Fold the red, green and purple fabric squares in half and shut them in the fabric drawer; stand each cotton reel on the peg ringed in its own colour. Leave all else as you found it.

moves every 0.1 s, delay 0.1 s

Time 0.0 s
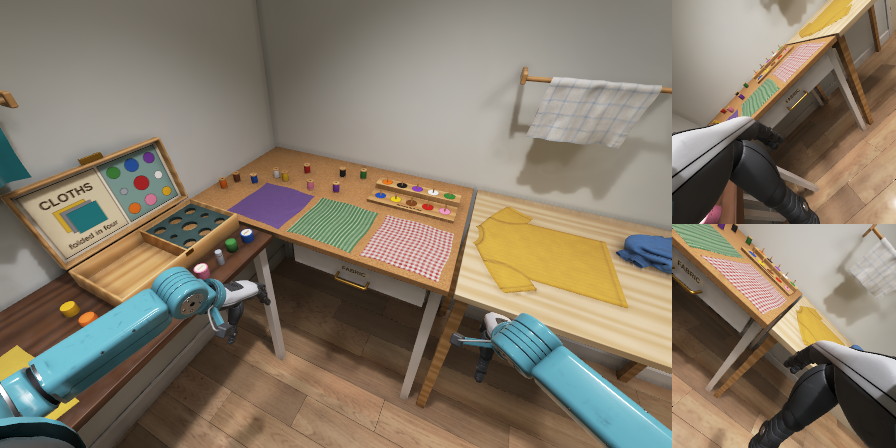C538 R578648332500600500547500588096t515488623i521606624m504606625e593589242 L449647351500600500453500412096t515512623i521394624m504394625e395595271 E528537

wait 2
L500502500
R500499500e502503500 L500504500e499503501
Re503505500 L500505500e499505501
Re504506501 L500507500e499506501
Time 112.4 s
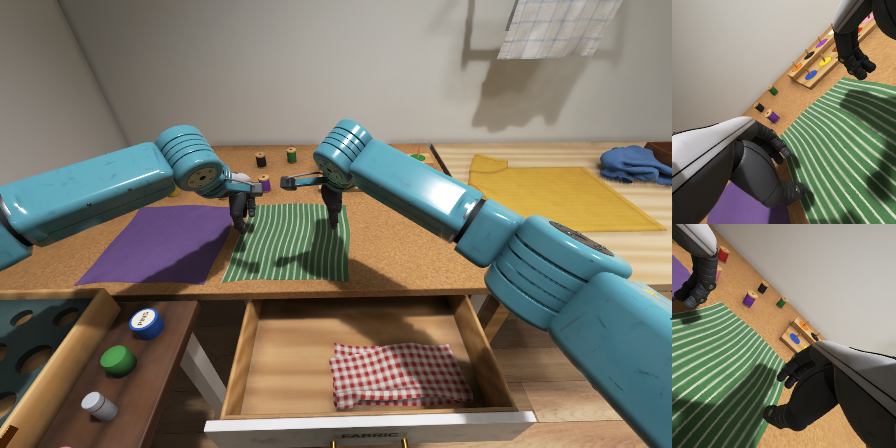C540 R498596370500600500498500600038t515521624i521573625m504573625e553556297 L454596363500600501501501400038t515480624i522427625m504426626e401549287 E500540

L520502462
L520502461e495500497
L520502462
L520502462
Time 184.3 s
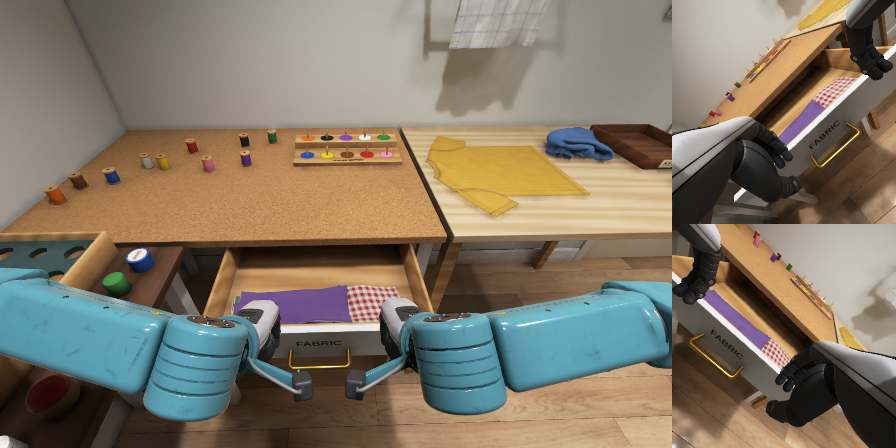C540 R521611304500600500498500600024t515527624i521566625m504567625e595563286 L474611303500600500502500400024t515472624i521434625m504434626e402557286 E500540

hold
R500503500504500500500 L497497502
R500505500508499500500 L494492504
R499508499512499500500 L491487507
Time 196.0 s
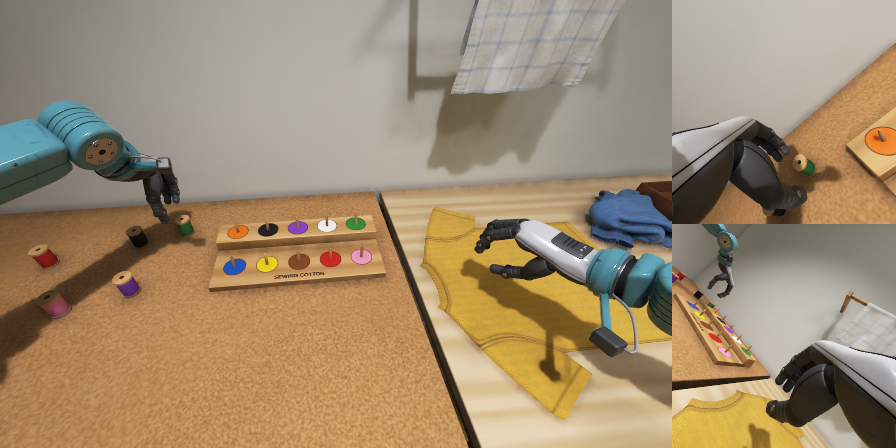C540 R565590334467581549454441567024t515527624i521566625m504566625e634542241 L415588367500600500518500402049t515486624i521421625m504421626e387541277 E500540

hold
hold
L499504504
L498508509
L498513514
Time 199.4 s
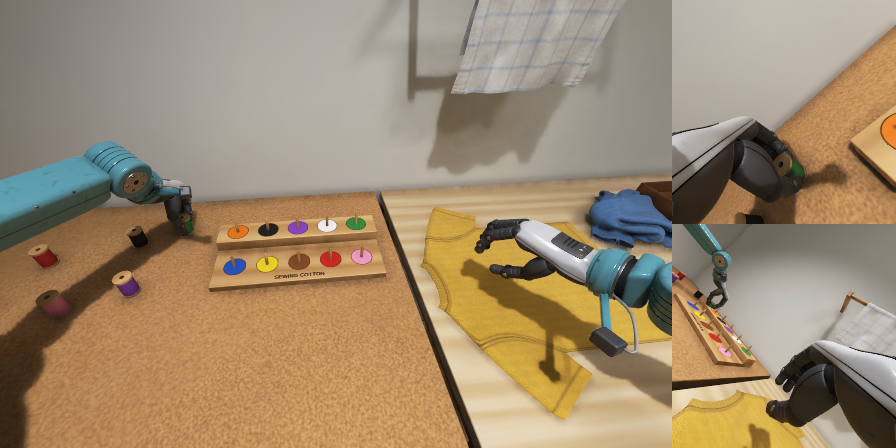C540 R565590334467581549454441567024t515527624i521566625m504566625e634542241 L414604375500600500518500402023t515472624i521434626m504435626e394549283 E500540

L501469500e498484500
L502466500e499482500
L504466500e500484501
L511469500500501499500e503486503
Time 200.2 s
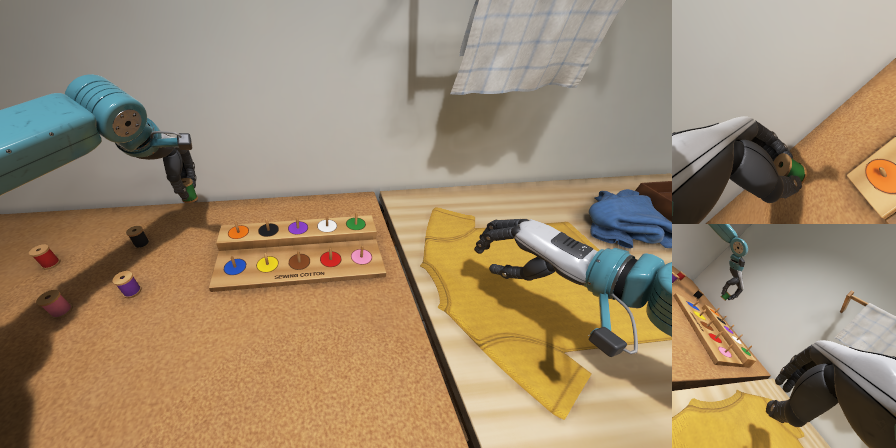C540 R565590334467581549454441567024t515527624i521566625m504566625e633542241 L428582375500600500511500401023t515472624i521434626m504435626e397539286 E500540

L546500499500508500500
L546500499500508500500
L546500499500508499500e519497510
L545500499500507499500
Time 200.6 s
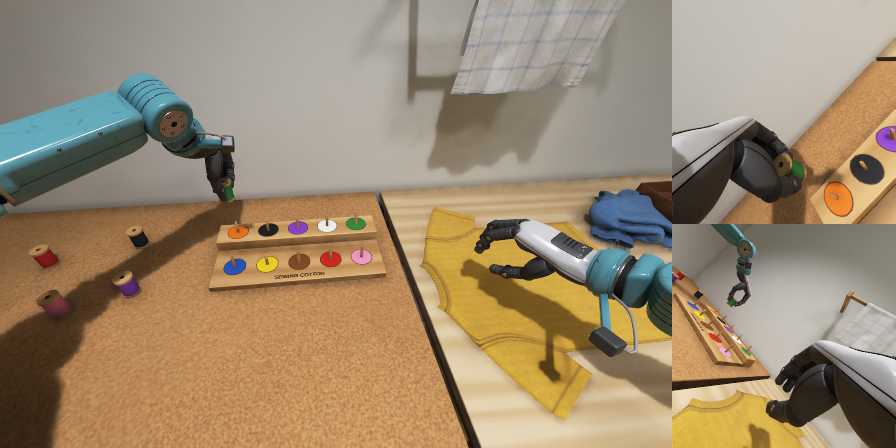C540 R565590334467581549454441567024t515527624i521566625m504566625e634542241 L448582375500600500499500400023t515472624i521434626m504435626e405539290 E500540

L545500499500507499500
L546500499500508500500
L546500499501508500500
L546500499501507499500
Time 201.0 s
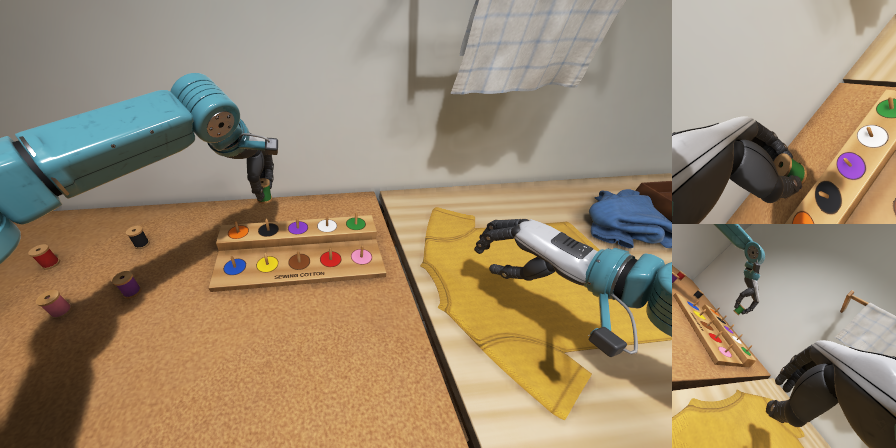C540 R565590334467581549454441567024t515527624i521566625m504566625e633542241 L467582375501600500488501401023t515472624i521434626m504435626e416539295 E500540

L546500498500507499500e529498508
L545500499500508500500e531497507
L545499499501508500500e533498507
L545500499501507500500
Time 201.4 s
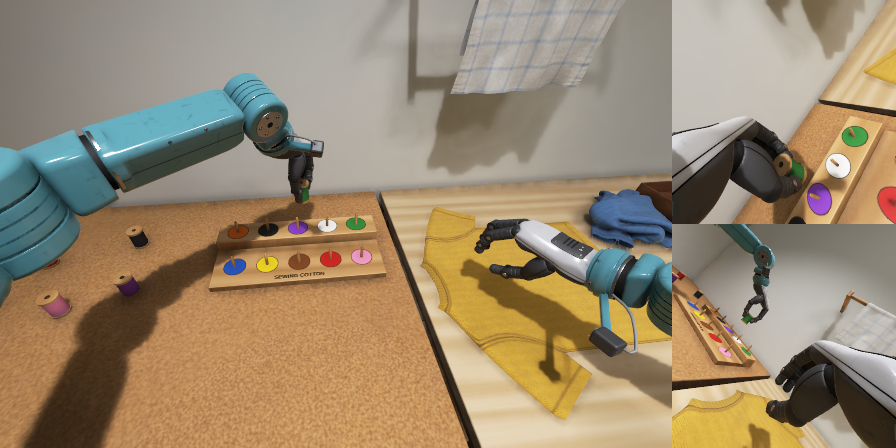C540 R565590334467581549454441567024t515527624i521566625m504566625e634542241 L487582374501600500477501403023t515472624i521434626m504435626e429539298 E500540

L546500499501507499500
L546500499500508499500
L543501499500508500500
L531507499501505500500
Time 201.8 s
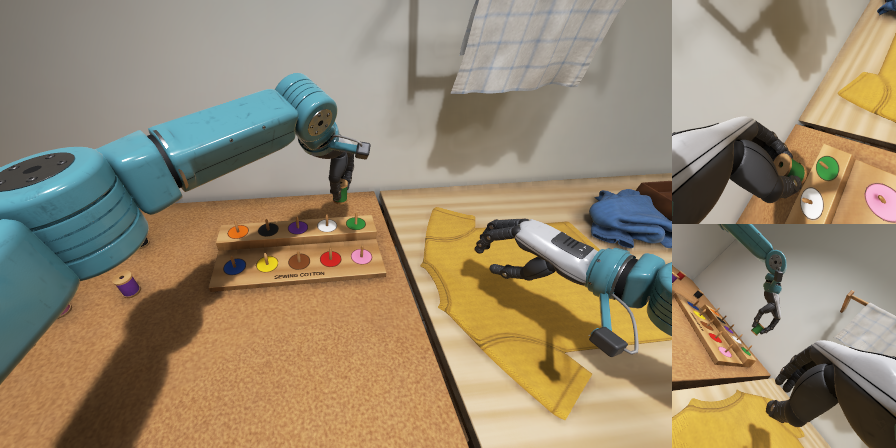C540 R565590334467581549454441567024t515527624i521566625m504566625e634542241 L506582374502600500466501406023t515472624i521434626m504435626e446539298 E500540

L517513499501502500500
L505513500
L501510500
hold
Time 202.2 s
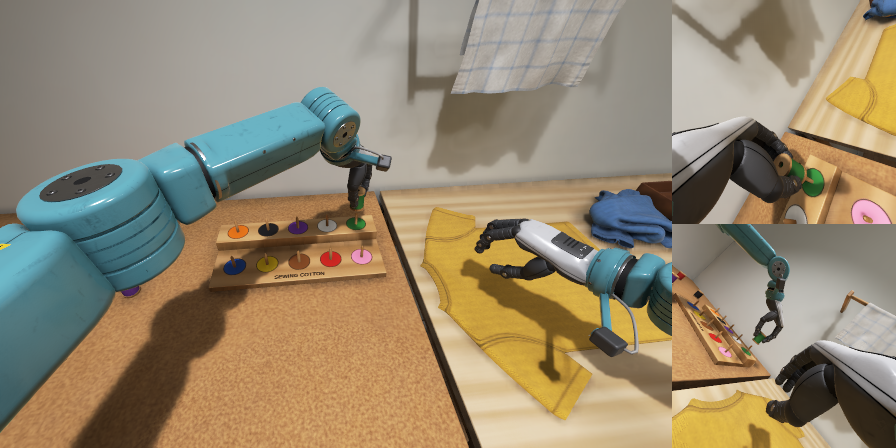C540 R565590334467581549454441567024t515527624i521566625m504566625e634542241 L511587373502600501464502407023t515472624i521434626m504435626e450542298 E500540

hold
hold
L500502500
L500504500
L500507500
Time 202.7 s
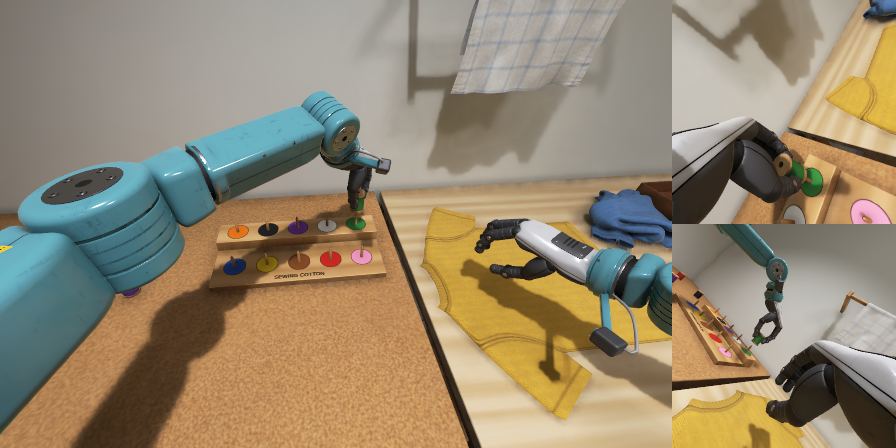C540 R565590334467581549454441567024t515527624i521566625m504566625e634542241 L511588373502600501464502407023t515472624i521434626m504435626e450542298 E500540

L500508500
L500509500
L500509500
L500509500
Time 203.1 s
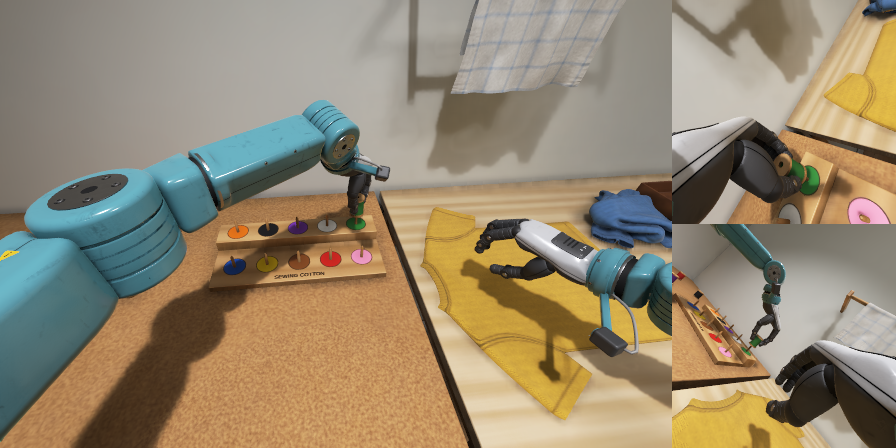C540 R565590334467581549454441567024t515527624i521566625m504566625e634542241 L511591373502600501464502407023t515472624i521434626m504435626e450545298 E500540

L500508500
L500508500
L500509500
L500509500
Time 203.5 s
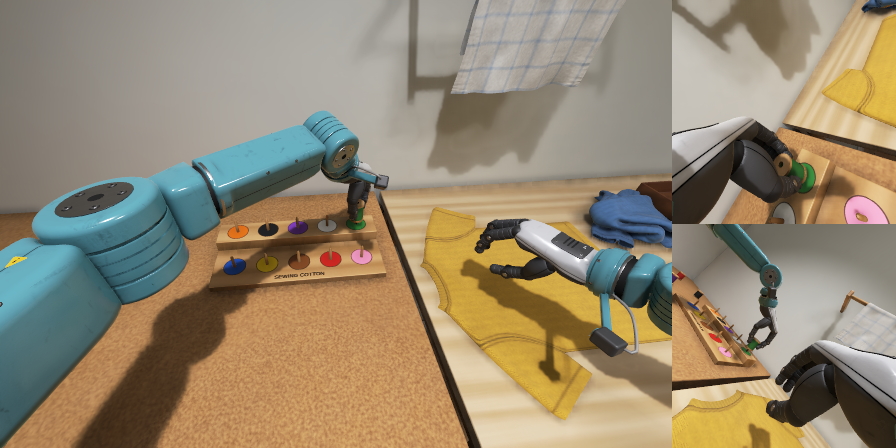C540 R565590334467581549454441567024t515527624i521566625m504566625e634542241 L511595373502600501464502407023t515472624i521434626m504435626e450547298 E500540

L500508500
L500507500
L500505500e501499500
L500503500
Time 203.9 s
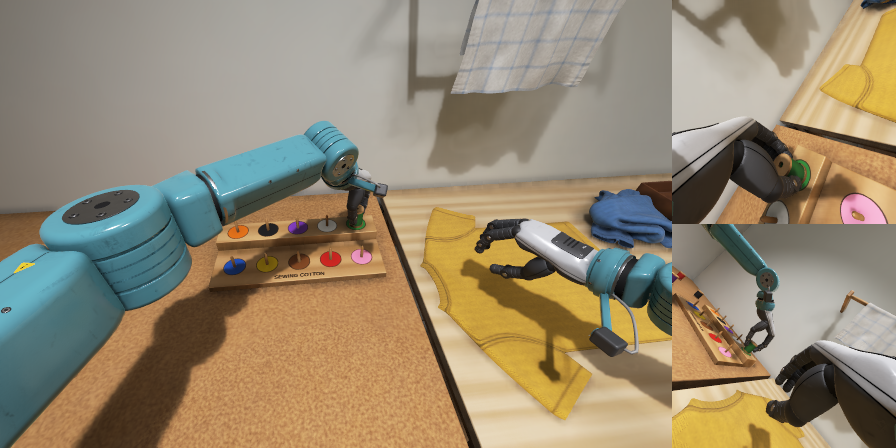C540 R565590334467581549454441567024t515527624i521566625m504566625e634542241 L511598373502600501464502407023t515472624i521434626m504435626e451547297 E500540

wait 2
Lt501494499i500505499m500502500
Lt500499500i500499500m500500501
Lt500501500m500499500
L500503500t500501500i500498500m500498500
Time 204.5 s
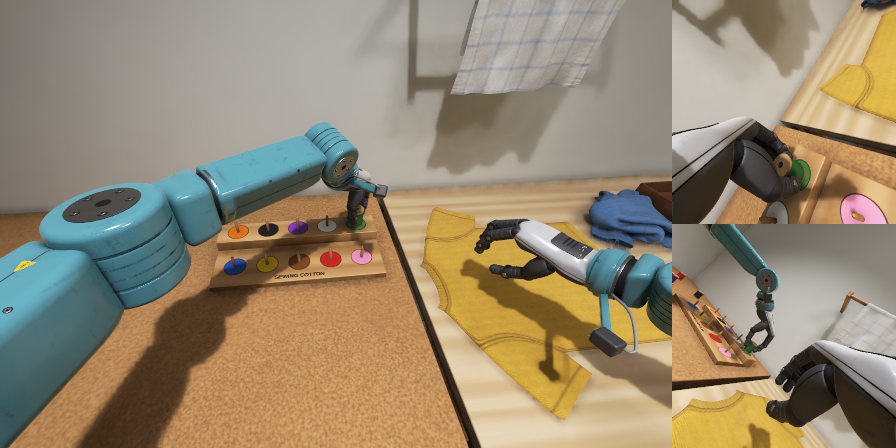C540 R565590334467581549454441567024t515527624i521566625m504566625e634542241 L511598374502600501464502407025t515473624i521433626m504435626e451547298 E500540

Lt500502500i500498500m500498499
Lt500503500i500497500m500497500
Lt500508500i500492500m500491500
Lt500510500i500490500m500489500
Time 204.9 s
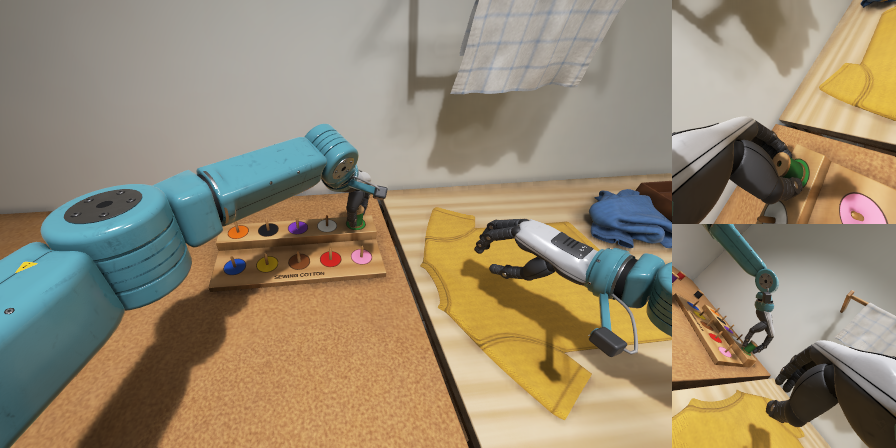C540 R565590334467581549454441567024t515527624i521566625m504566625e634542241 L511599373502600501464502407030t515476624i521430626m504432626e451547297 E500540

Li500493500
hold
hold
hold
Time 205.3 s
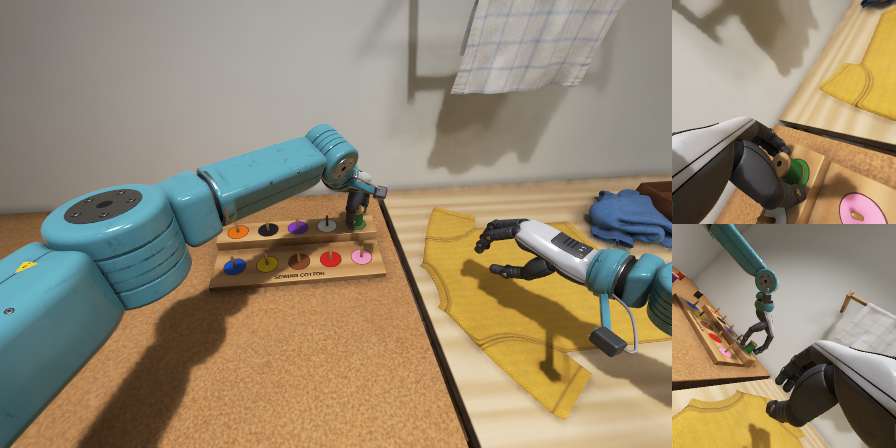C540 R565590334467581549454441567024t515527624i521566625m504566625e634542241 L511599373502600501464502407048t515485624i521422626m504422626e451547297 E500540

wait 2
L500495500
L500490500
L500483500
L500479500499500501500
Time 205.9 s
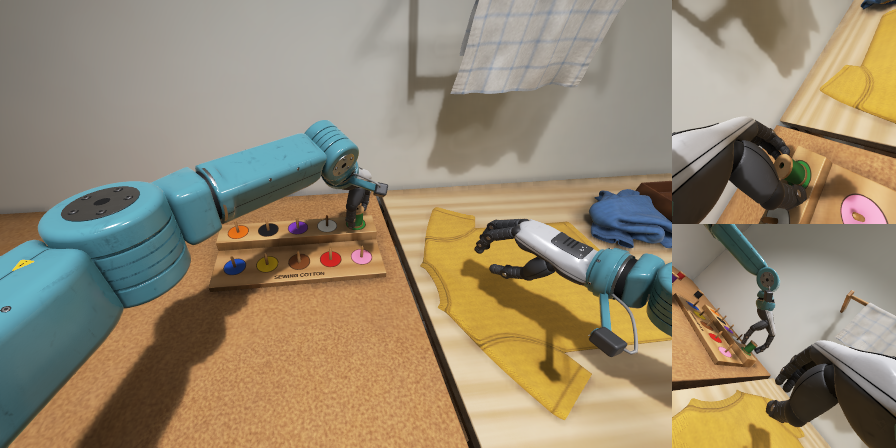C540 R565590334467581549454441567024t515527624i521566625m504566625e634542241 L511596373502600501464502407048t515485624i521422626m504422626e451546298 E500540

L498477500
L495479499499500501500
L483482496500498501500
L469487492500496501500
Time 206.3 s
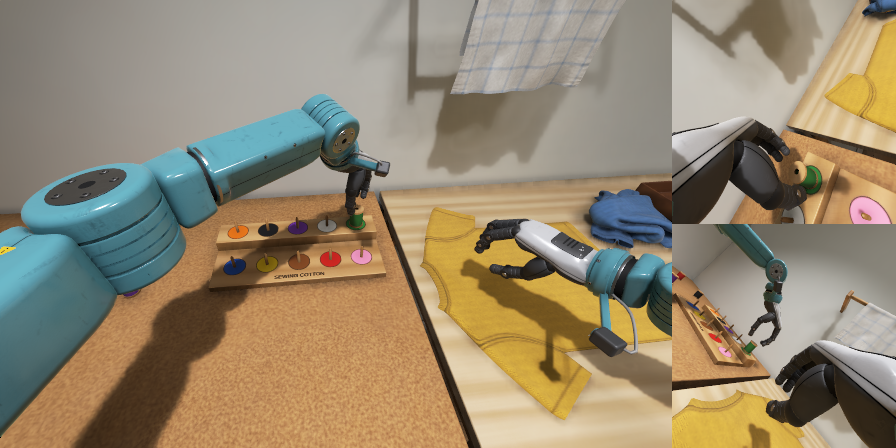C540 R565590334467581549454441567024t515527624i521566625m504566625e633542241 L509587373500600500464500407048t515485624i521422626m504422626e447541298 E500540

L457493489500494500500e448493501
L452498487499493500500
L450500486499493500500
L450500486499494500500
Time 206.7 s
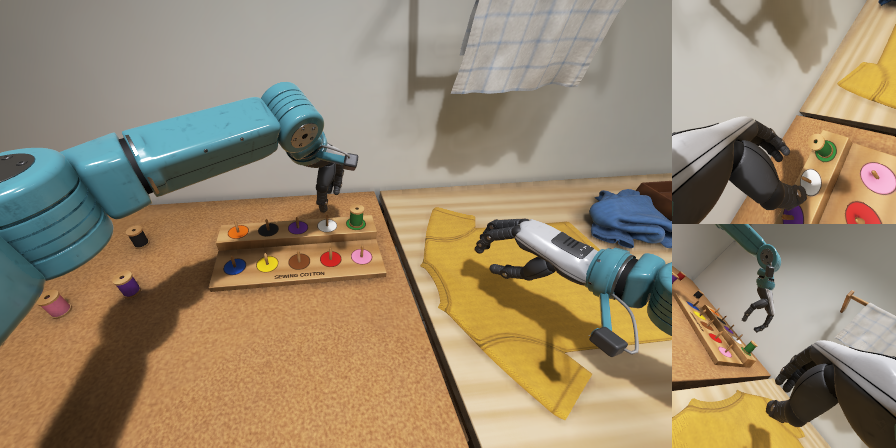C540 R565590334467581549454441567024t515527624i521566625m504566625e634542241 L491584368500600501473500404048t515485624i521422626m504422626e425539297 E500540

L450501487499494500500
L450501487499493500500e456498484
L450501486499493500500e459497482
L450501486499493500500e461499480
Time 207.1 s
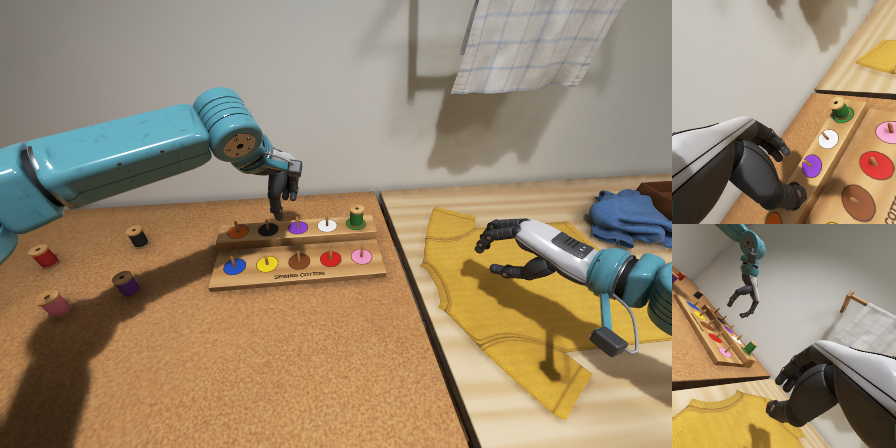C540 R565590334467581549454441567024t515527624i521566625m504566625e634542241 L469584362500600500482500402048t515485624i521422626m504422626e406539290 E500540

L450501487499493500500e463501478
L450501487500494500500e464501476
L451500487500494500500e468500475
L451500487499493500500e471500474
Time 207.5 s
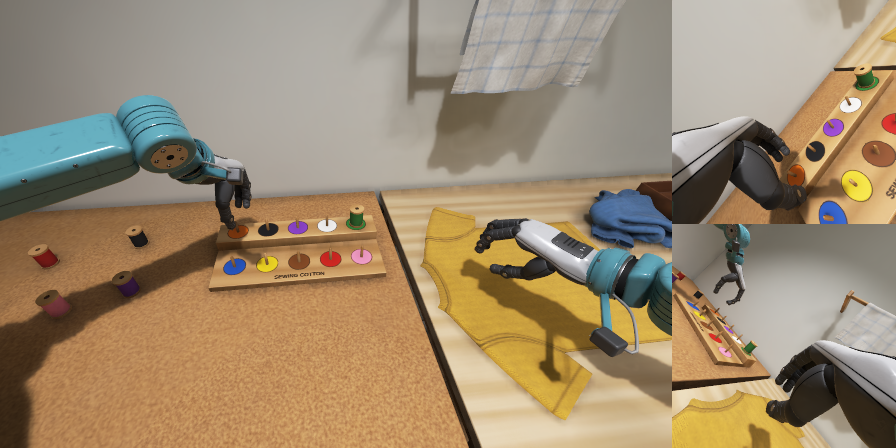C540 R565590334467581549454441567024t515527624i521566625m504566625e634542241 L448584356501600501492501400048t515485624i521422626m504422626e390539280 E500540

L450500487499493501500e473500474
L450501487499493501500e474501472
L450501487500494500500e476501471
L451501486500494500500e478500470
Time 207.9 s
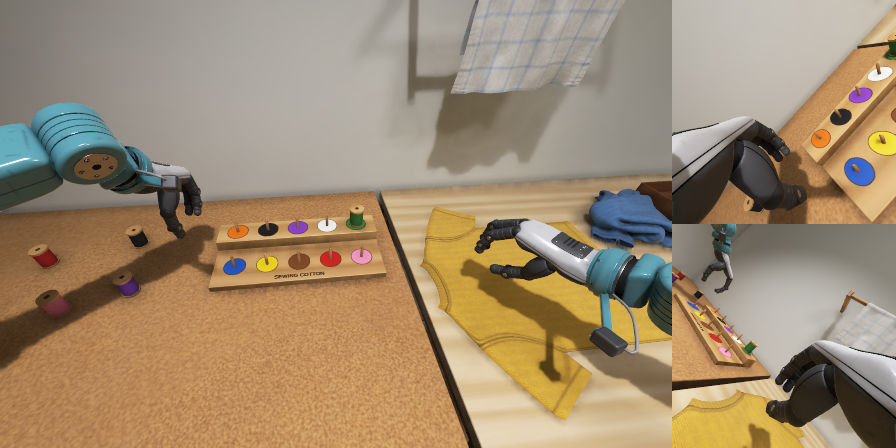C540 R565590334467581549454441567024t515527624i521566625m504566625e634542241 L426584351500600500502500400048t515485624i521422626m504422626e379540267 E500540

L451503486500493500500
L451503488500493500500
L450503487499493500500
L450503486499494500500
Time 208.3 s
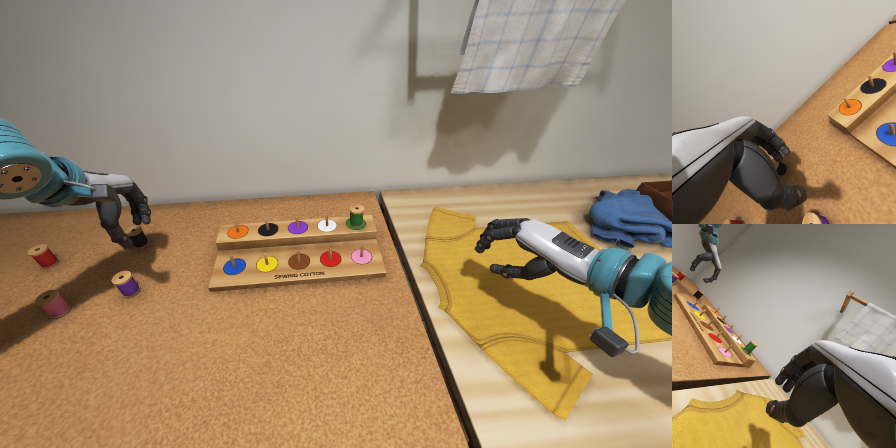C540 R565590334467581549454441567024t515527624i521566625m504566625e634542241 L405585345500600500512500401048t515485624i521422626m504422626e371540255 E500540

L451504487500494500500
L450504487500493501500
L451503487500493501500
L450503486500493500500
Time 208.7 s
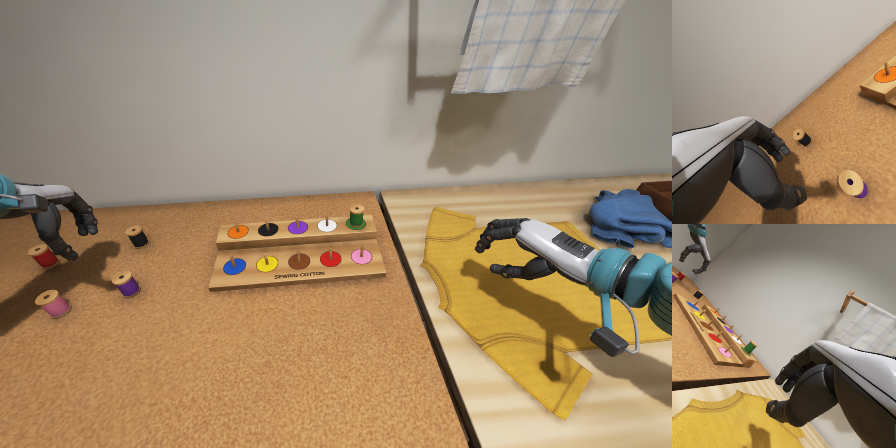C540 R565590334467581549454441567024t515527624i521566625m504566625e634542241 L384587339500600500522500402048t515485624i521422626m504422626e367541244 E500540

L450503487500493500500
L451504487500493500500
L451504487500493500500
L450503486500494500500
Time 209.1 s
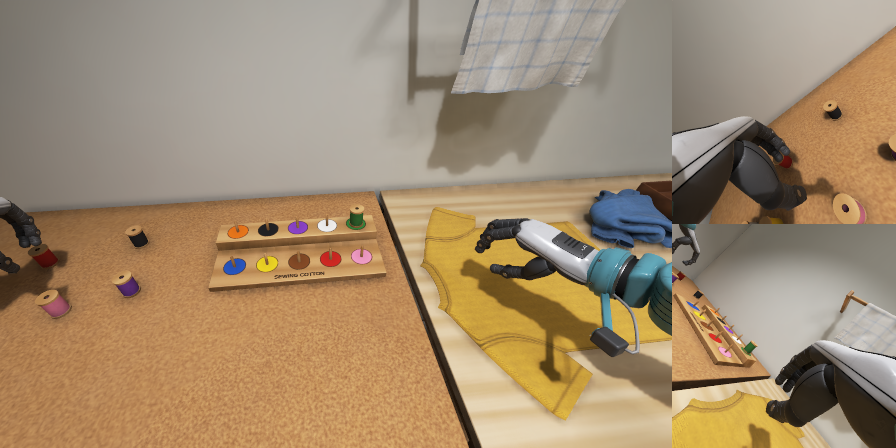C540 R565590334467581549454441567024t515527624i521566625m504566625e634542241 L363588333501600500531500405048t515485624i521422626m504422626e365541237 E500540

L450503486500494501500
L451504487500493501500
L452505487500493500500
L454507487500493500500
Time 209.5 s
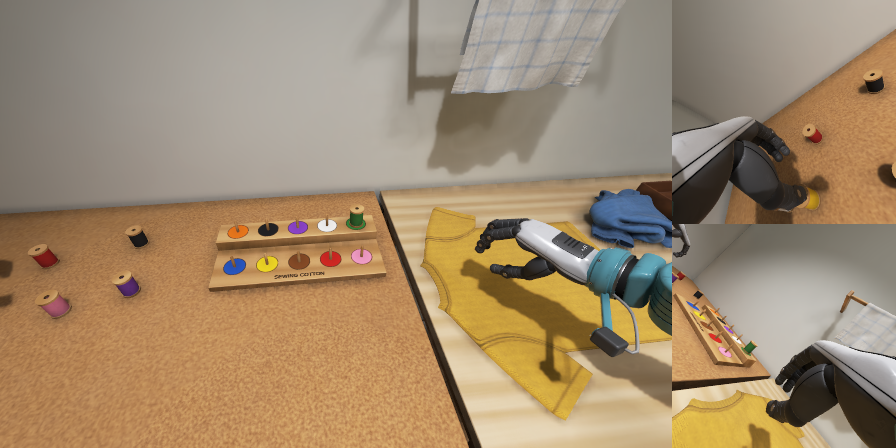C540 R565590334467581549454441567024t515527624i521566625m504566625e634542241 L341590327500600500540500409048t515485624i521422626m504422626e365541234 E500540

L466511491500495501500
L480517495
L491521498
L497521499
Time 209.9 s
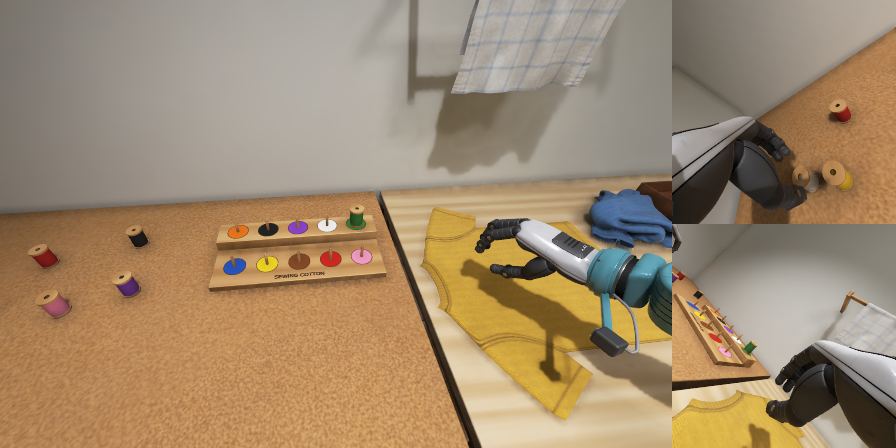C540 R565590334467581549454441567024t515527624i521566625m504566625e634542241 L328596324500600500545500411048t515485624i521422626m504422626e365542235 E500540

L500520500500499500500
L500520500
L500516500
L501512500
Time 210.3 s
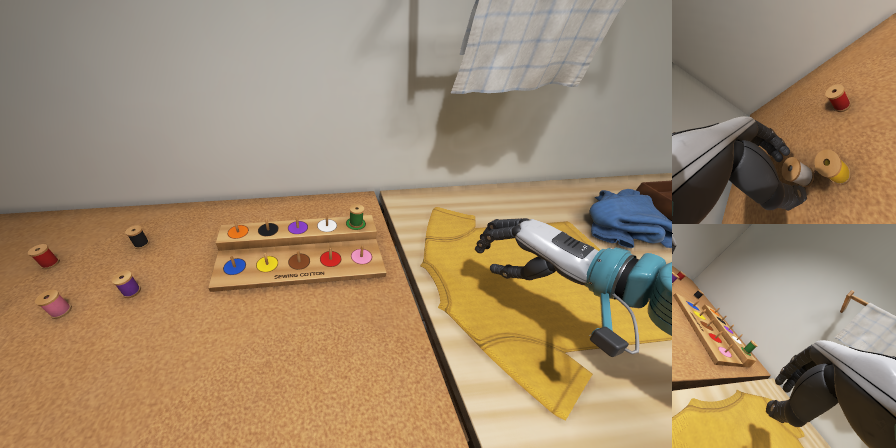C540 R565590334467581549454441567024t515527624i521566625m504566625e634542241 L328604324500600500546500411048t515485624i521422626m504422626e365544236 E500540

L501506500
hold
L500500500
hold
Lt500496500i500504500m500503500
Lt500490500i500510500m500509500
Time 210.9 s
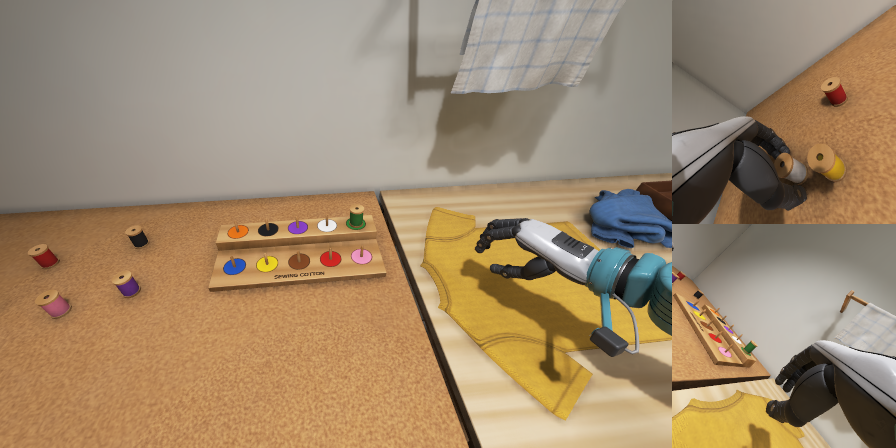C540 R565590334467581549454441567024t515527624i521566625m504566625e634542241 L328607324500600500546500411048t515485624i521422626m504422626e365544236 E500540

Lt500487500i500514500m500513500
Lt500488500i500509500m500513500
Lt500496500i500507499m500506499
Lt501500500m500501500
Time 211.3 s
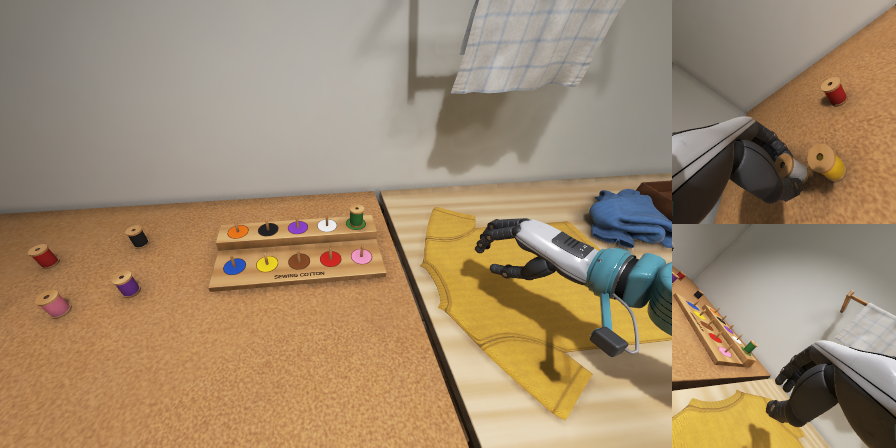C540 R565590334467581549454441567024t515527624i521566625m504566625e634542241 L328607324500600500546500411024t515473625i521433626m504435626e365544236 E500540

Lt501495498i500508498m500500499
Lt502489497i500509498m500502499
Lt502486496i500509497
Lt501486497i499511497m500503499
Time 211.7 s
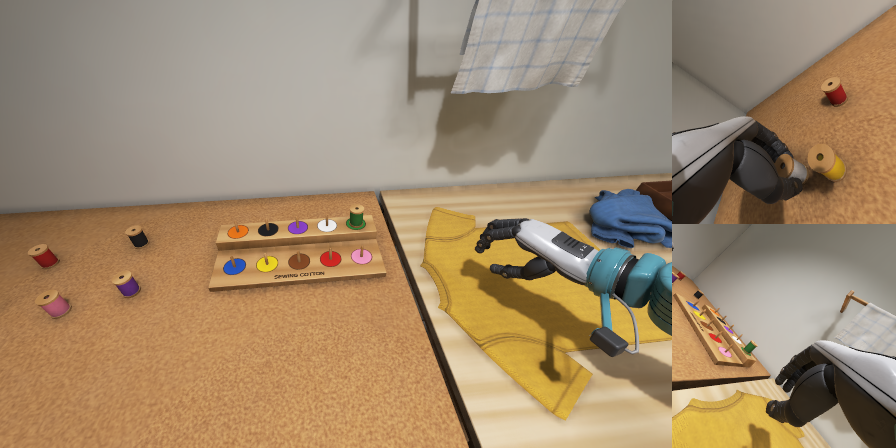C540 R565590334467581549454441567024t515527624i521566625m504566625e634542241 L328606324500600500546500411023t515473624i521435626m504436625e365544236 E500540

Lm500503499
hold
Lt502488497
hold
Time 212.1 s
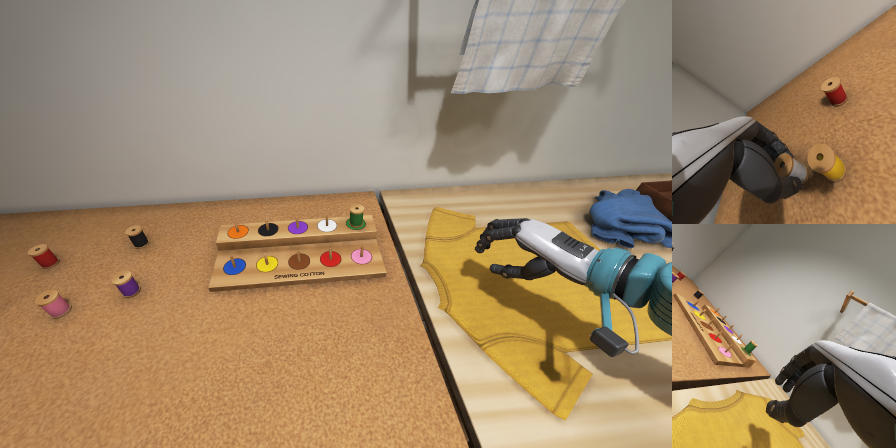C540 R565590334467581549454441567024t515527624i521566625m504566625e634542241 L328607324500600500546500411022t514473624i521435626m504437624e365544236 E500540

hold
L500494500
L500487500
L500480500
L500475500
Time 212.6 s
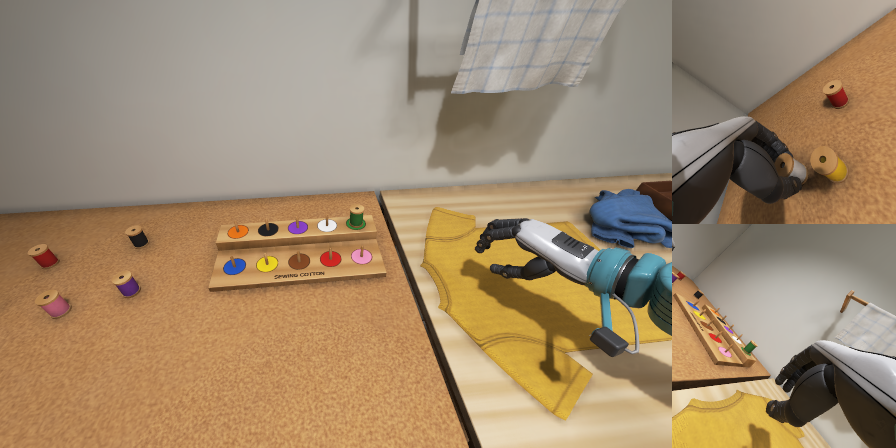C540 R565590334467581549454441567024t515527624i521566625m504566625e634542241 L328603324500600500546500411022t514473624i521435626m504437624e365543236 E500540

L501473501
L505474501500501500500
L518478505500503500500
L532484510500504500500
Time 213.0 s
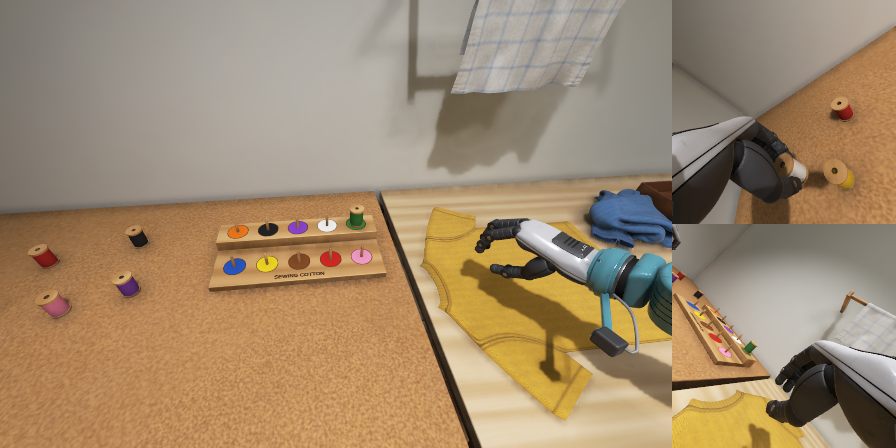C540 R565590334467581549454441567024t515527624i521566625m504566625e634542241 L330592324500600500545500411022t514473624i521435626m504437624e365541234 E500540

L542490513500505500500
L547494514500506500500
L548497514500507499500
L548497514500507499500
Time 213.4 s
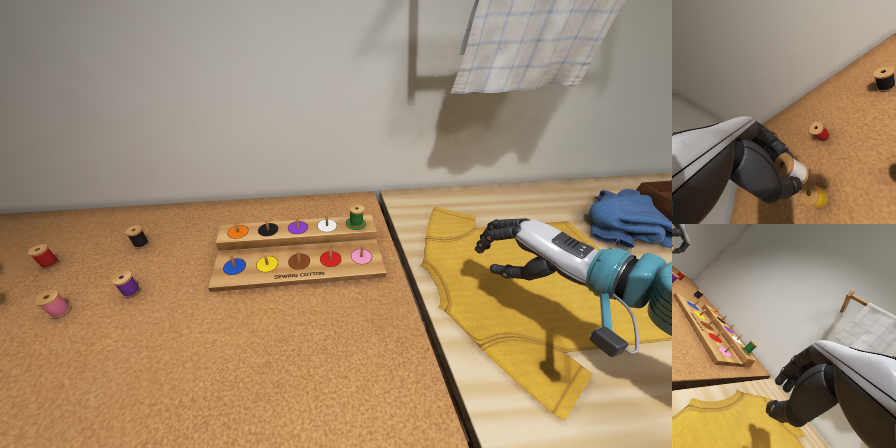C540 R565590334467581549454441567024t515527624i521566625m504566625e634542241 L348588330500600500538500407022t514473624i521435626m504437624e365541235 E500540

L548497514500506500500
L548496513500506500500
L548496514500506499500
L548496514500506499500e505500520
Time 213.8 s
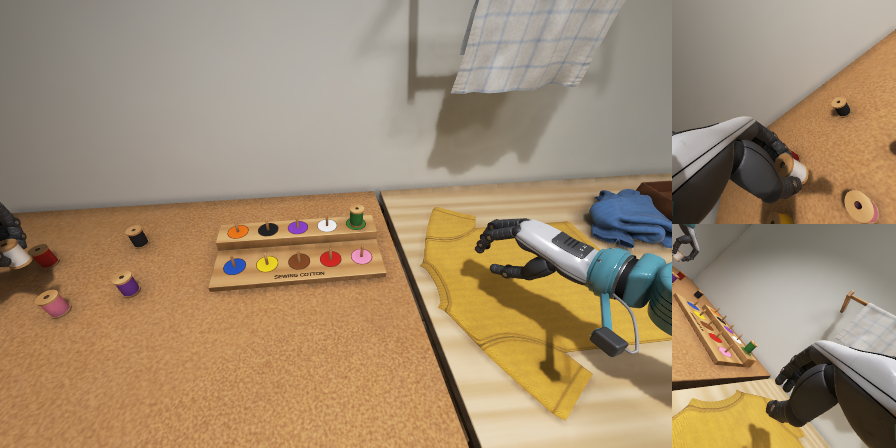C540 R565590334467581549454441567024t515527624i521566625m504566625e634542241 L369586335500600500529500404022t514473624i521435626m504437624e366542241 E500540

L548497514500507500500e506499521
L548497514500507500500e507500522
L548497513499506499500e509501525
L548496514500506499500e511501527
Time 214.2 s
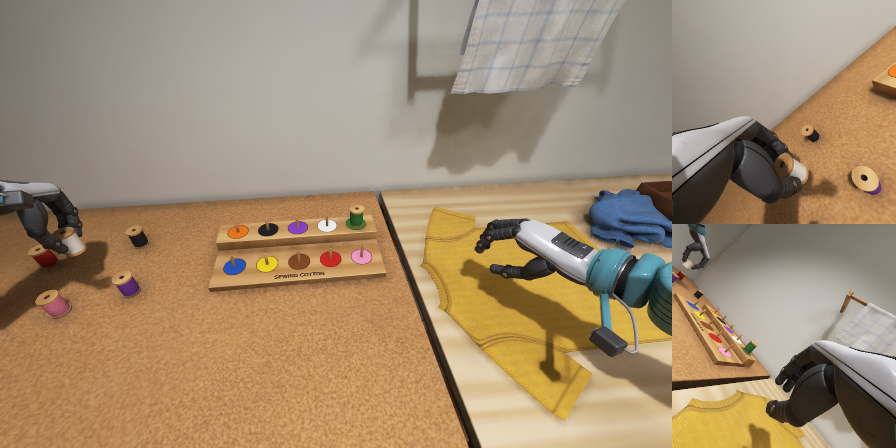C540 R565590334467581549454441567024t515527624i521566625m504566625e634542241 L389585342500600500520500402022t514473624i521435626m504437624e369542251 E500540

L548496514500506500500
L548497514500506500500
L548497514500507500500
L548498513501507500500
